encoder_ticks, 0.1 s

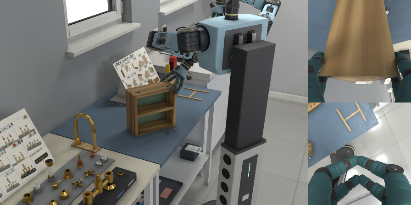R joints 109 63 -91 95 -80 105 -55, 474 -331 1325, 0 0 -100, -3 -100 0, 0, tips 19 -7 128, 19 2 126, -19 4 127, -19 -5 127. L joints 79 3 -115 88 74 -109 85, 384 104 1057, 7 70 -71, -100 9 0, 112, tips 19 64 131, 19 -65 131, -19 -65 131, -19 64 132. Torso joints 927. Base. Camera -1160 1236 1869, 75 -50 -43, -56 -83 0
3292,2765,1007,3134,1142,3239,1423,0,19,-7,128,19,2,126,-19,4,127,-19,-5,127,2942,2080,742,3044,2890,805,3013,112,19,64,131,19,-65,131,-19,-65,131,-19,64,132,927,0,0,2048

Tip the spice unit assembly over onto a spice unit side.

3292,2765,1007,3133,1142,3239,1423,0,19,-1,125,19,-7,121,-19,-6,121,-19,4,121,2941,2082,743,3044,2891,807,3011,110,19,64,131,19,-63,132,-19,-64,131,-19,63,132,927,0,0,2048
